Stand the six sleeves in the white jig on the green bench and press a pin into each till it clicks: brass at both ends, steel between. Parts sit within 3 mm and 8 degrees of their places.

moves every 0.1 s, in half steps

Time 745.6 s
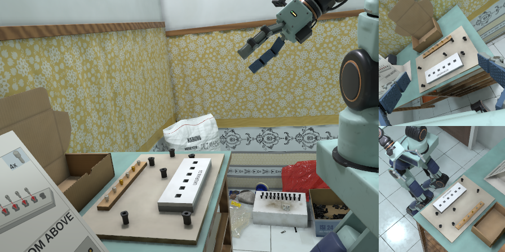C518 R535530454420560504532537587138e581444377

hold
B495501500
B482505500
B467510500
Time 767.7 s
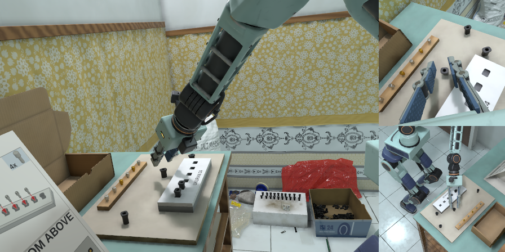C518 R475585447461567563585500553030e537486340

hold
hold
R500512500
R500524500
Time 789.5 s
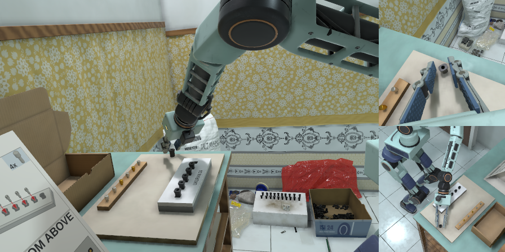C518 R479591482470566569592500540030e522500360

hold
R500500500
hold
hold
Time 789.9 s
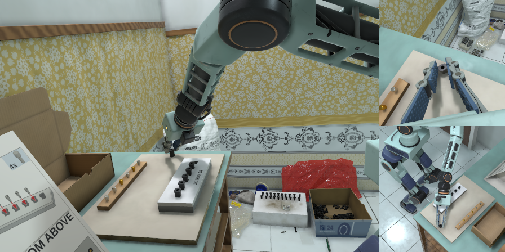C518 R479591482470566569592500540020e522500360

hold
R500496500
R500486500
R502472496500496500500
R511454485500486500500
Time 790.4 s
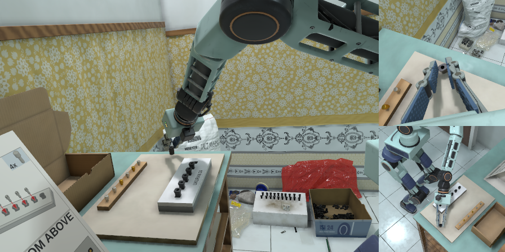C518 R479588482469566569591499541020e523497360

R519448472500476500500
R528458458500470500500
R533474451500466500500
R533486447502464500500
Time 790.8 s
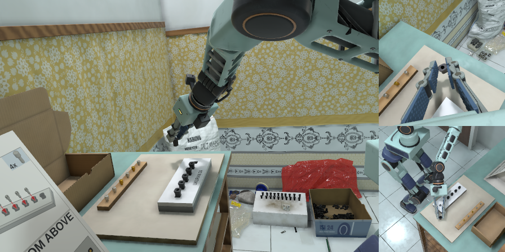C518 R484580475457566562582500557020e526498350

R535496447502462500500
R535500447500462500500
R535504445500464500500
R537512443498468500500
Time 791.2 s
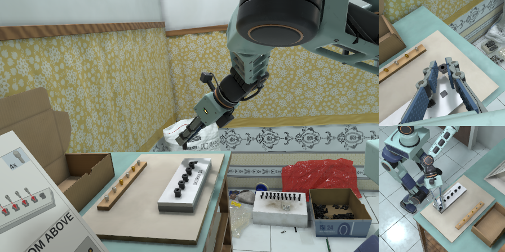C518 R491578463442565549564499577020e526499346

R533516447498472500500
R523520464
R512522483500494500500
R505514494
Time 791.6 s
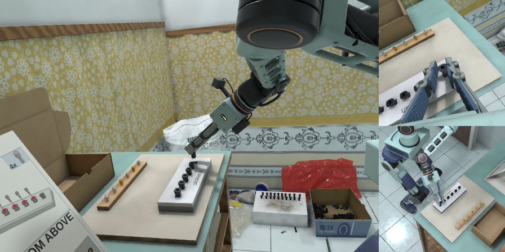C518 R497582453435565539551500586020e526501346

hold
hold
R500500500
hold
R500504500
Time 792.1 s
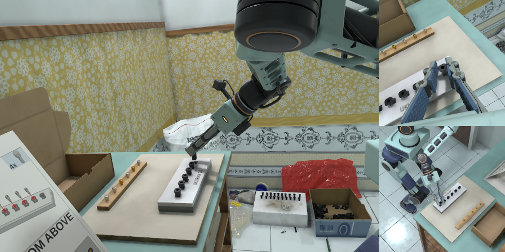C518 R497583453435565539551499586020e525501347

R502506500500498500500
R502508500
R500512498498500500500
R500512498
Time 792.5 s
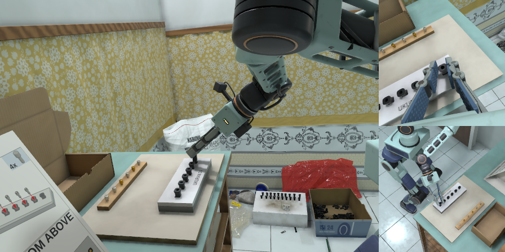C518 R498584453435565538550500587020e525502348

R500512500
R500512500
R500510500
R500508500
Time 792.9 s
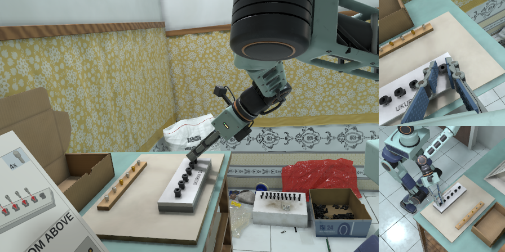C518 R497587453435566538550500586020e524504348

hold
hold
R500500500500500500510
R500500500500500500505
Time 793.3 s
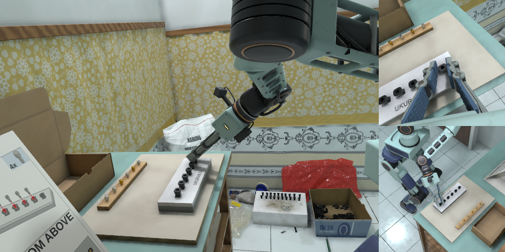C518 R498587453435566538550500587020e524504348

hold
R498492500
R498478500500500500494e507490495
R476470502
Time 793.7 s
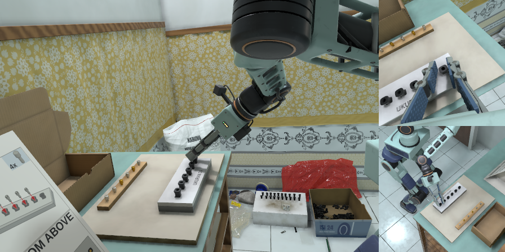C518 R497586453435566538550500587023e524503348

R443466505
R413472506
R397484509500498500500e503498494
R391496508e492518501
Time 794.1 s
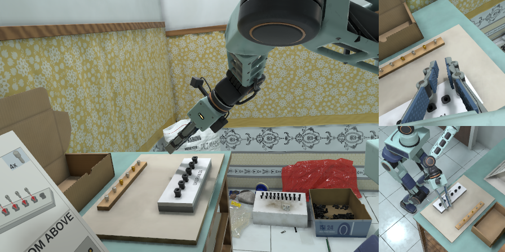C518 R480580454435566537549500587019e526500346

R391502508e489518507
R395510506
R403522505502500502500
R431530504
